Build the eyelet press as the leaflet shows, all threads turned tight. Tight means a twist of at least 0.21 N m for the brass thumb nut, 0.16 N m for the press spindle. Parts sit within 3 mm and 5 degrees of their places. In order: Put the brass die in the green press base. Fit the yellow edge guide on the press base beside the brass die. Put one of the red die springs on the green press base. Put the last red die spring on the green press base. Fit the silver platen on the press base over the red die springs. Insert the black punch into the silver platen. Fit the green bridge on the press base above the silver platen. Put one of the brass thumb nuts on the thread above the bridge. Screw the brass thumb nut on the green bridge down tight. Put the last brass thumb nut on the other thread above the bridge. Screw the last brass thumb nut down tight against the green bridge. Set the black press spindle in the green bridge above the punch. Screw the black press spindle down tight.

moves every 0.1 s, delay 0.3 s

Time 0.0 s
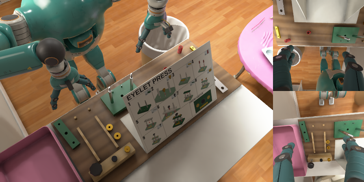C560 R445669341500600499582500558126t500425646i512574647m488574647e373624332 L518664401499600501418500442126t500575645i512426647m488426647e550619468

hold
B502503501
B507510503
B514518505
B519524506
B520525507
B517522506
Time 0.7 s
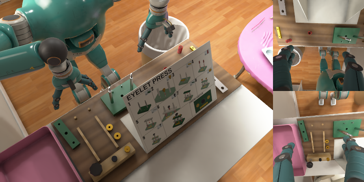C560 R450668341501600499581500558126t500425646i512574647m488574647e379624331 L523663402500600501419500442126t500575645i512426647m488426647e555619469

B512515504
B505506501
hold
hold
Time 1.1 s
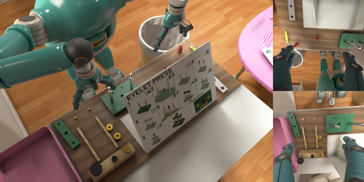C560 R466669341500600499580500560126t500425646i512574647m488574647e393624330 L538664403499600501420500440126t500575645i512426647m488426647e567619470

hold
hold
hold
hold
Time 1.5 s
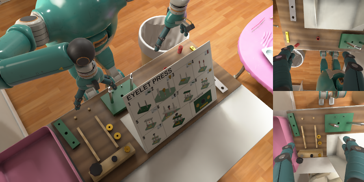C560 R465668341500600499580500560126t500425646i512574647m488574647e393624330 L537664403499600501420500440126t500575645i512426647m488426647e567619470

hold
R500493498t500508500i500492500m500492500 L502493502t500492500i500509500m500509500
R501488495500499500500t500512500i500488500m500488500 L504489504t500488500i500512500m500512500
R501492490500494500500t500511500i500489500m500489500 L508497509t500489500i500511500m500511500
R501501485500490500500t500509499i500490499m500490499 L513509513t500491499i500511499m500511499
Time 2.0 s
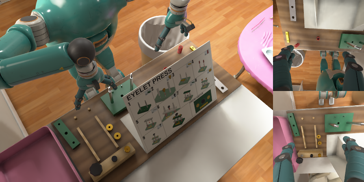C560 R465669341500600499580500560126t500425646i512574647m488574647e393624330 L537664403499600501420500440126t500575645i512426647m488426647e567619470

R501508482500488500500t500507500i500489500m500489500 L515515514t500493500i500511500m500511500
R501511480500487500500t500506500i500489500m500489500 L515517514t500494500i500511500m500511500
R501512479500487500500t500506500i500488500m500488500 L514518514t500494500i500512500m500512500
R502513480500488500500t500507500i500489500m500489500 L514517514500501500500t500493500i500512500m500512500
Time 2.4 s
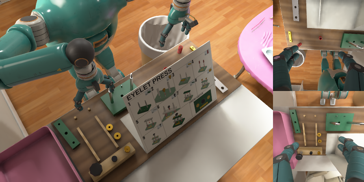C560 R466666336500600500574500568102t500439646i512558647m488558647e393625330 L542664407499600501420500440102t500561646i512442647m488442647e568621477

R503513480499488500500t500507500i500489500m500489500 L514517513t500492500i500512500m500512500
R503513481499487500500t500508500i500488500m500488500 L514518514t500492500i500512500m500512500
R505513481500487500500t500508500i500488500m500488500 L514518514t500491500i500512500m500512500
R506513481500487500500t500509500i500488500m500488500e506505498 L514517514t500491500i500512500m500512500
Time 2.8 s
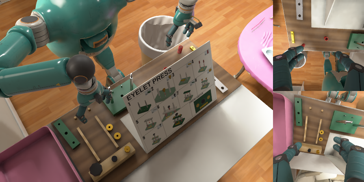C560 R466671328500600500561500579083t500446646i512546647m488546647e393628329 L547671413499600500419499441083t500554646i512454647m488454647e569625483

R508514483500486500500t500509500i500489500m500489500e508505498 L514517513t500491500i500512500m500512500
R510514484500486500500t500510500i500495500m500495500e510506498 L514517514t500489500i500505500m500505500
R512514485499486500500t500512500i500495500m500495500 L515517514t500488500i500505500m500505500
R514513487499487500500t500512500 L514517514500501499500t500488500i500503500m500503500
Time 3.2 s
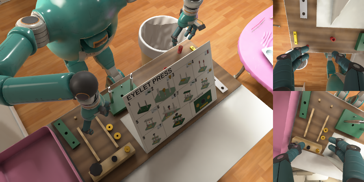C560 R468677319500600500542500591057t500457646i512531647m488531647e396632327 L554679419499600500419499441056t500543646i512470647m488470647e569629493

R516513489500487500500t500503499i500495499m500495499 L514517513t500497499i500504499m500504499
R517514490500487500500t500511497i500490497m500490497 L514518513t500489497i500511497m500511497
R518513491500487499500t500504499i500498499m500498499 L514518514t500497500i500501500m500501500
R518513492500487499500t500510498i500495499m500495499 L514517514t500489498i500506499m500506499
